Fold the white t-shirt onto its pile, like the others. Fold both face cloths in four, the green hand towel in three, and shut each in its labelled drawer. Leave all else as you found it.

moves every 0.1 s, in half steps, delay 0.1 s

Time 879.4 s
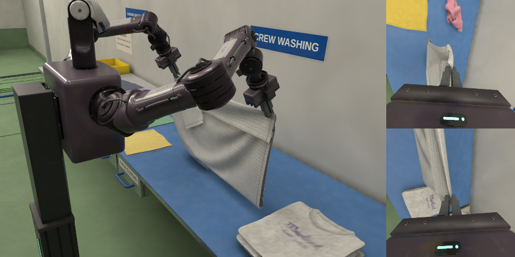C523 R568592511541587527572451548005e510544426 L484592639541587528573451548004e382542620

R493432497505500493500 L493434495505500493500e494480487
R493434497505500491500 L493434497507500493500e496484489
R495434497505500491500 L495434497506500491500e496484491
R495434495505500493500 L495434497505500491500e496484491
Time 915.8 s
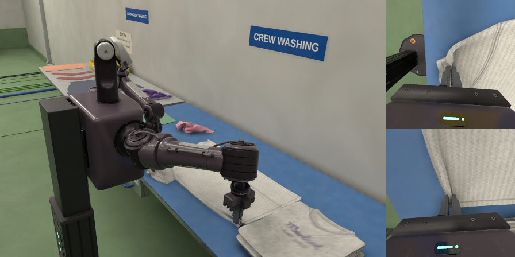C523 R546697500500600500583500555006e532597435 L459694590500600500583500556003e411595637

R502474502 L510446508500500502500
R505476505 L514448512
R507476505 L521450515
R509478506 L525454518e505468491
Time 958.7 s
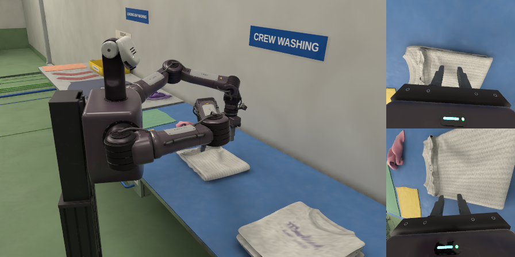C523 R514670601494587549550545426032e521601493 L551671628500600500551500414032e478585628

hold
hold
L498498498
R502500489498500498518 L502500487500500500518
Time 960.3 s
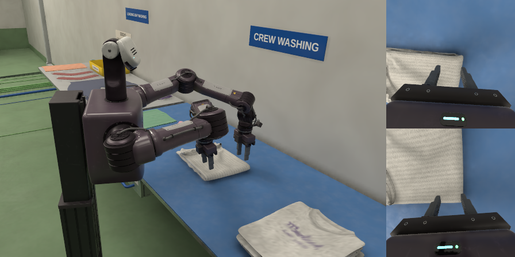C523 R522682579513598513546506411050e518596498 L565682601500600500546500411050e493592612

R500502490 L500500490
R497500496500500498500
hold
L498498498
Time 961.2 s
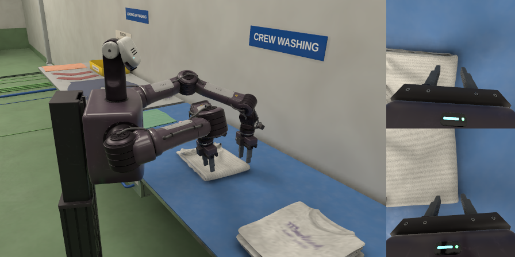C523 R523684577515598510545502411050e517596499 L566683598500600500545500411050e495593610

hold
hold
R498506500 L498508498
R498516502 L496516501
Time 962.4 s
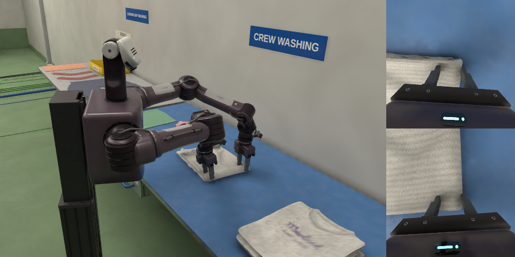C523 R523695579515599509545502411050e516603502 L565695600500600500545500410050e495599611

hold
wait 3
R498502498 L496502499
R500504498
R500506498 L498502498
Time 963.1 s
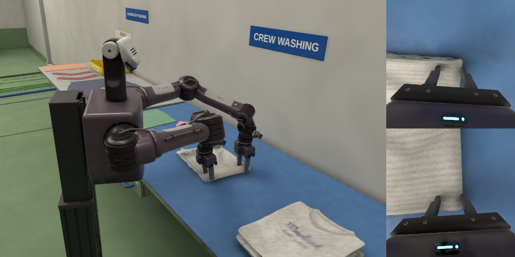C523 R523695579515598509545502411050e516603503 L565696600500600500544500410050e495599611

R500506498 L498502498
R498504498
R498504498 L498504498
hold
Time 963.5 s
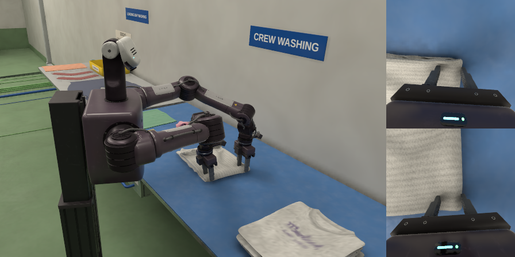C523 R523696579515598510545502411050e516604503 L565696600500600500544500410050e495600611

R500504498 L498504498
hold
R500504498 L498504498
R500506498 L498506498
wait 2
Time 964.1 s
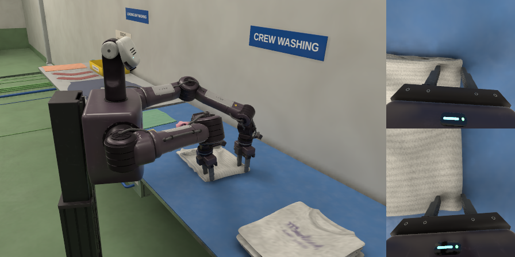C523 R523696579514598510545502411050e516604503 L565697600500600500544500410050e496600610

R500506498
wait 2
R500506498500500500490 L498504498500500500490
R500506498500500500490 L496506499500500500490
R500506498498500500490 L498506498498500500490
L498504498
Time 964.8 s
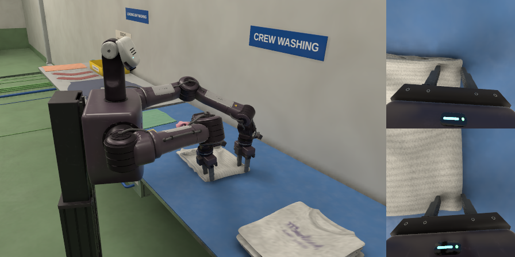C523 R523696579514598510546503411050e516604502 L565697600500600501544501410050e496600610

R499506496498502498490 L497504496498500500490
R501506494500502498490 L499506494500500500490
R501508494500500498490 L499506494500500498490
R501508494498500500490 L499506496500500498490
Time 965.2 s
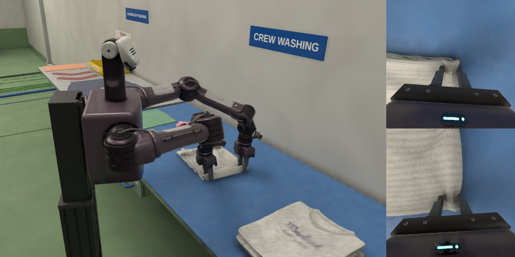C523 R523696580514598510545503411031e516604503 L565697600499600501545501411032e496600610

R501506494498500500490 L499506496498500500490
R501508496498500498490 L497506496498500500490
R501508496498500498490 L498506498500500500492
R499506494498500500490 L498506498500500500492
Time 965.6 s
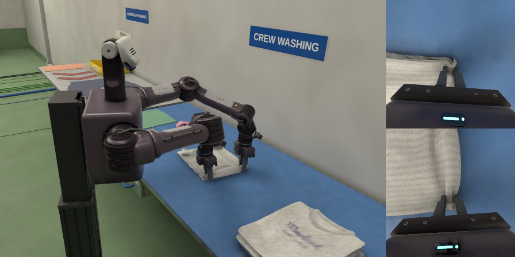C523 R523696579514598510545503411022e516604503 L565696600500600500545500411015e496600610

R499508494498500500490 L498506498500500500495
R499508496498500500493 L499506496500500500495
R499506496498500500493 L499506496500500500495
R498506498500500500495 L498504498
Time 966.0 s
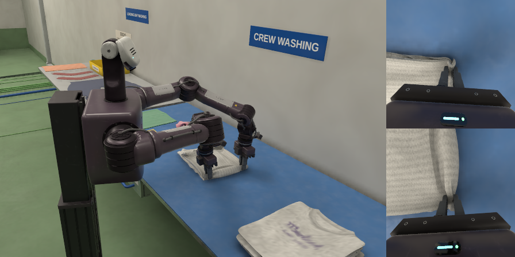C523 R523696579514599510545502411010e516604503 L565696600500600501545501411010e496600610

R498506498500500500495
L500506498
hold
hold
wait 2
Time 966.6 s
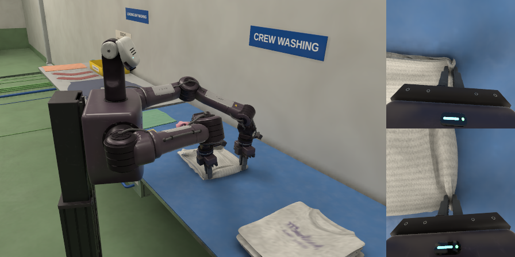C523 R524696579514599510545502411009e516604503 L565696600500600501545501411010e496600610

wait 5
L498506498
hold
R496504499
hold
R498506498
hold
hold
R494490501504500499500 L496490501
R491470504508500499500 L495472505
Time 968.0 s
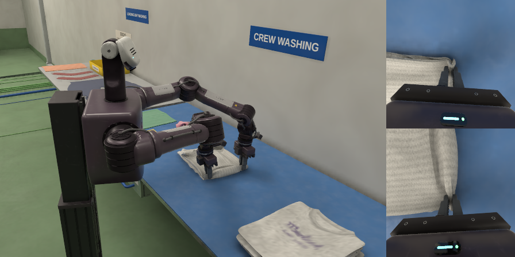C523 R523696579514598510545503411008e516604503 L565696600500600501545501411010e496600610

R491450506510500498500 L492450510498500498500
R489436508512500498500 L490434510
R487430508512498498500 L490428510502500498500
R489430506512498500500e505466483 L491428508504500497500
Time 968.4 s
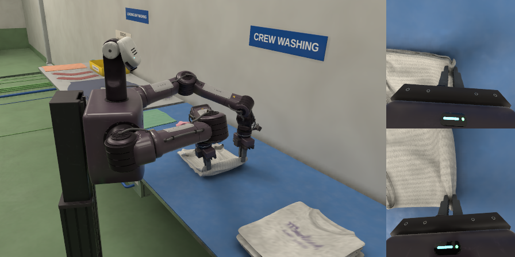C523 R522685581516597518546509411008e518600498 L564685602501600499545499411009e493595614

R493430505510500500500 L492428510504500497500
R493430507510500498500 L492430510504500497500
R493430507510500498500 L491430508503500495500e486456499
R491428506508498499500 L493428505e486450490
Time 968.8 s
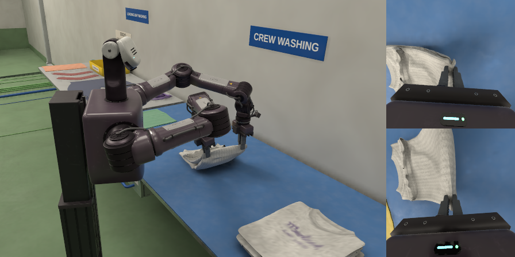C523 R520669583517595526546516413008e519593494 L562669605503600502545500411009e488586617

R492428503510498498500 L492428503504500497500e488456488
R494430503510500500500 L494430501504500497500e489460486
R494430503510500500500 L496430501503500495500e489458484
R496430501508498499500 L498430500503500495500e489460482
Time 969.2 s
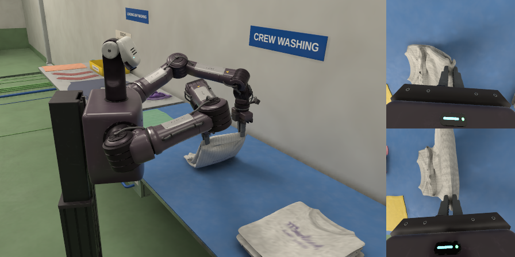C523 R519651585517593533547522414008e519585490 L561652606507600504545500411009e483573616

R497430496504496497500e485452486 L498428498501498494500e487462482
R501426492501496494500e479442487 L499426496499494492500e483466487
R504422487501494492500e481446483 L501424492498492490500
R507422483501494494500e476442478 L504422489498492490500e487470484
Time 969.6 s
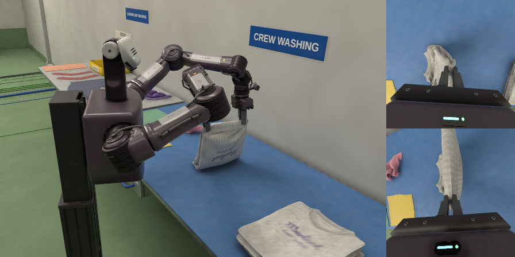C523 R519637584519592535550522416008e516576487 L561637606511599503547497412009e479566614

R510424478499494494500e475448476 L508424486498494490500e488466476
R514424475499494494500e475452474 L507424484498494490500e490470475
R514424473501494494500e472452470 L507426484498492490500e492474475
R513428471501492492500e477460472 L507430484498492490500e491474471
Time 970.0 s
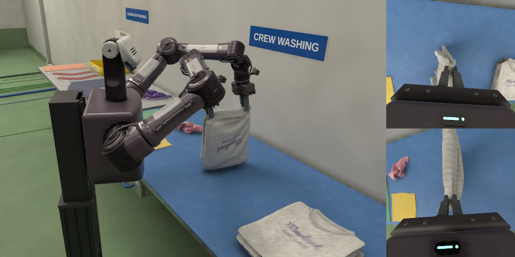C523 R523618579522591536555519419008e509561480 L563618603520598502552491415009e474557609

R515436469499492492500e479468473 L507436484500492488500e492478475
R517444469499494494500e475466472 L507444484500492488500e495484483
R517454471499494494500e477470474 L507454484496492491500
R519462470497490492500 L505462485496490491500
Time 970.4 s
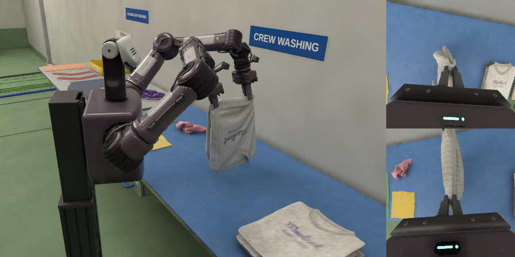C523 R526607574525590536560515421008e504554475 L565607600527596502556487418009e472553606

R520468466494486489500 L505470485496484491500
R522470464490484488500e478480481 L503474483494480491500
R524474461488482488500e471474483 L501474484492478491500e497494492
R525474459490480488500e476478480 L501474484492478491500e494490489
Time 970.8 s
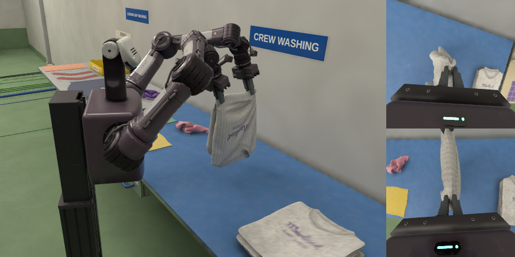C523 R532600567528590534569505428008e500550470 L567601597533594502564479426009e471552605

R527476457489480486500 L500476480492480491500
R530478454487482486500 L500478480493480493500
R535482455488482488500 L501480482493478493500
R535484455488482488500 L501484482492478491500
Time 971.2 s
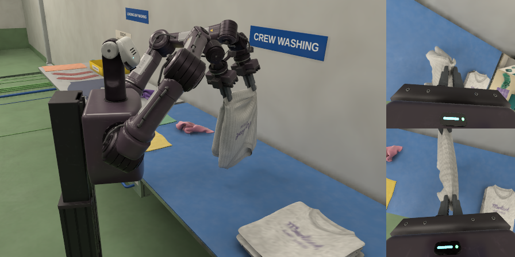C523 R540595556533590530580491440008e495545464 L567595593538592502575470441009e468550605

R533484456488482488500 L498484480492478491500
R531484458489482486500 L498484480493478493500
R531488458489482486500 L498488478495478493500
R531492458488480488500 L498492478495478493500e497494494
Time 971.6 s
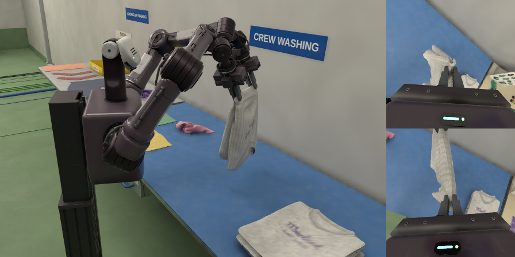C523 R547592547538589527586478453008e493544459 L568592589543590504582463456009e468549605

R530494460486480488500 L498494478491478494500e495492493
R528494465486482490500 L498496478489480494500e499496494
R529496467486482490500e489496496 L496496478489480494500
R529496467486480490500 L494494477489478496500
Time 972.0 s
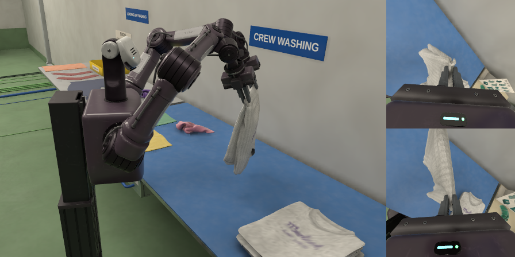C523 R554591540540589524589468468008e492544457 L568592585546589504585457470009e466548605

R529494467486480490500 L494496475489478496500
R531496466486482492500 L495496472489480496500
R531496466486482492500 L493496473489480496500e503496493
R531496468486482490500 L493498471489480496500e498492488
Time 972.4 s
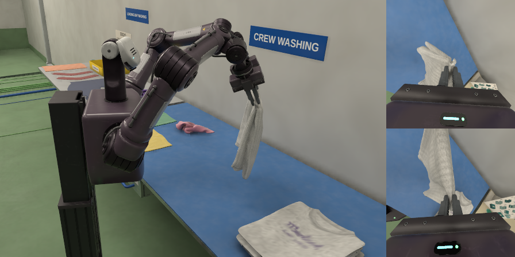C523 R561591533542588520590460485008e490543456 L567591579548588504587453488009e466548605

R529496470486482490500 L491496471489480496500e500494490
R529496470484480491500e507504503 L491496471489478496500e505500491
R532498472484480491500 L490498469489478494500
R532500474486482492500 L492500469489480496500
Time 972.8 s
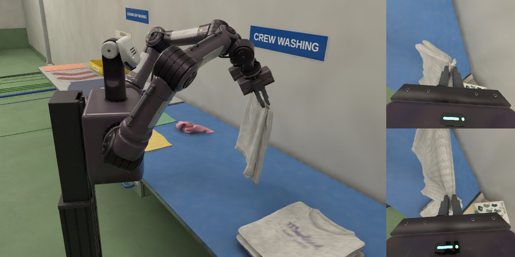C523 R568590526545587517588453503008e490543455 L566591573550586505586449506009e465547603

R523496480490486492500 L494498477491484497500
R514498485493490493500 L493496485493490497500
R505498493495494497500 L493498493
L496498499
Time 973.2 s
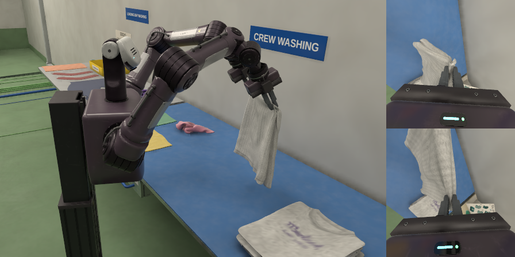C523 R574590522548586515585450515008e490543455 L565591568552585505584448517009e466547602

L498498500500498500500
hold
hold
L496498499
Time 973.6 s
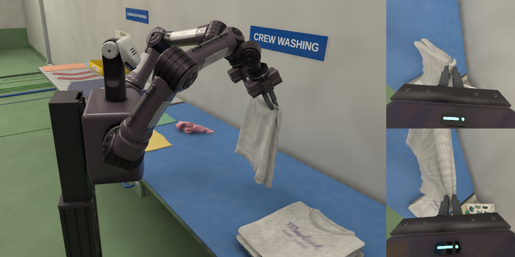C523 R574590522548586515585450515008e490543455 L565591568551586506584448517009e466547602

hold
R494498499
R494498501
hold
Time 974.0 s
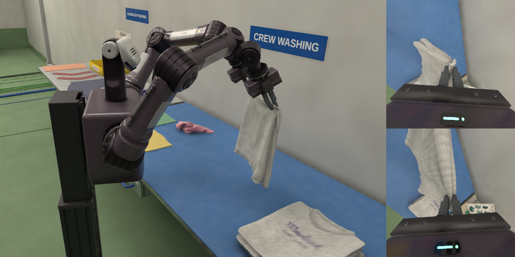C523 R573590522548586515585450515008e490543455 L565591568552586506584448517009e466547602

hold
R498498498
hold
hold
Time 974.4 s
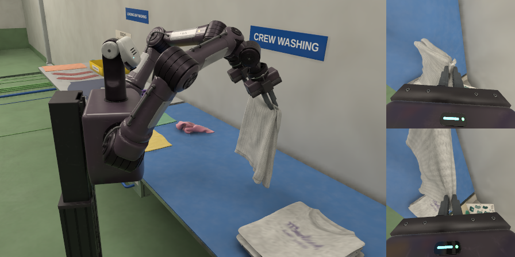C523 R573590522548586515585450515008e490543455 L565591568552586506584448517009e466547602

R496498499
hold
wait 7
B500499500
B500496501
